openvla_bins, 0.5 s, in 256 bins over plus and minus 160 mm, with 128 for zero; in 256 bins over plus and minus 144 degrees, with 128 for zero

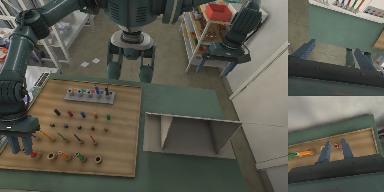R -413 184 458, -11 94 34, -99 -10 -4, 30. L 293 -106 580, -9 59 80, -99 -10 -3, 110. Base. Camera 1420, 9 -59 -80

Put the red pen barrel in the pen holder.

127 135 138 128 128 128 70 128 128 128 128 128 128 255 128 128 128
